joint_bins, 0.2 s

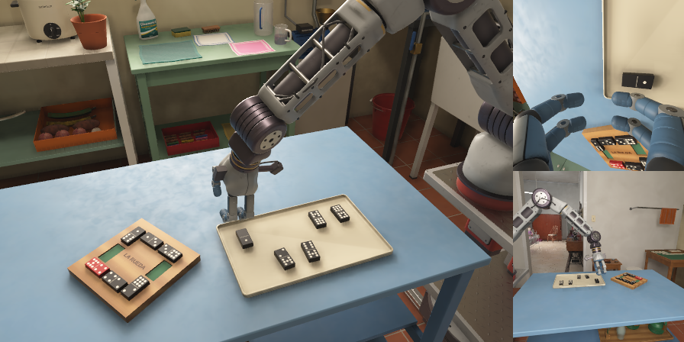R joints 2 39 93 -30 40 -72, 945 -108 75, 17 -33 -93, 0 94 -34, 35, tips 18 -26 131, 18 25 131, -18 25 130, -18 -25 130. Torso joints 367. Base. Camera 1101 560 644, -26 -78 -57, -95 32 -1

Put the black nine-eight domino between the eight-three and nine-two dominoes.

127 109 164 117 115 82 71 128 128 128 128 128 128 128 128 128 128 128 128 128 128 128 128
